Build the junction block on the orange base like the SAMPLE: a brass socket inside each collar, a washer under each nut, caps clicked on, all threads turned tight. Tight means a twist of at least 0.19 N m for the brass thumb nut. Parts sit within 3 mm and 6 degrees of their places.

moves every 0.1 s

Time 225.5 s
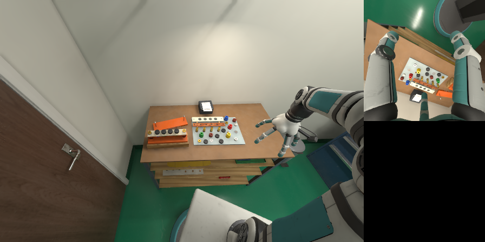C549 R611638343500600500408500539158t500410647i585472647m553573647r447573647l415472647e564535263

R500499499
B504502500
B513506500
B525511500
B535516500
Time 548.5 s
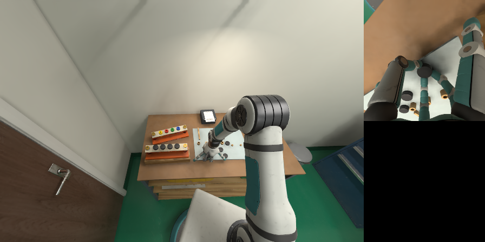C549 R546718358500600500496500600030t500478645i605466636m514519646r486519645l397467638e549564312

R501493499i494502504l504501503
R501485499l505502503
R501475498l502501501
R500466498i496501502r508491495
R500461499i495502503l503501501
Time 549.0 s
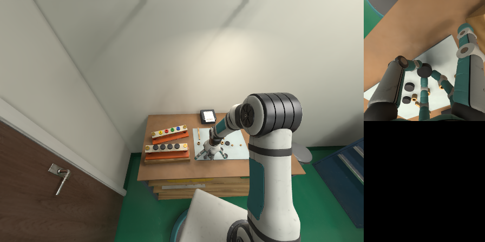C549 R546708357500600501496499600030t500478645i598468641m514519646r486519645l402468641e550557305

R500460499
R496460502i495501502l505502503
R490461504499499499500l506502503
R480462508i497501501
R470465512500498500500i498501501
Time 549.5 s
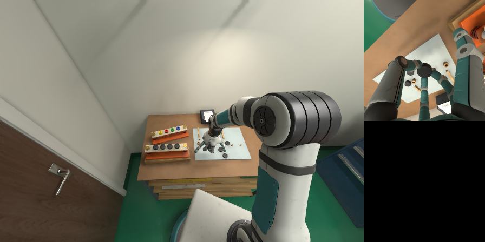C549 R541687360501600500495500600030t500478645i591470644m514519646r486519646l409471645e548547293

R462475516
R456485519500497501500
R453494521500496501500
R452498521500496500500
R452499520500496500500
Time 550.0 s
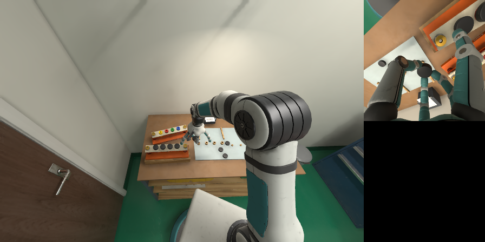C549 R517680371501600500489500599030t500478645i589471645m514519646r486519646l410471645e538551296

R452499520500495501500
R453499520501494501500
R453499520501494501500
R452499520500495500500
R452500521500496500500
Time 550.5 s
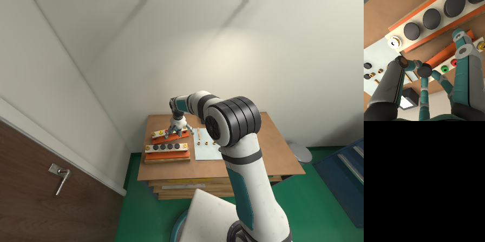C549 R490680383501600500479501598030t500478645i589471645m514519646r486519646l410471645e526562304

R452503521501496501500
R453507520501496501500
R456515519500497501500
R460523517500498501500
R469527513501498501500
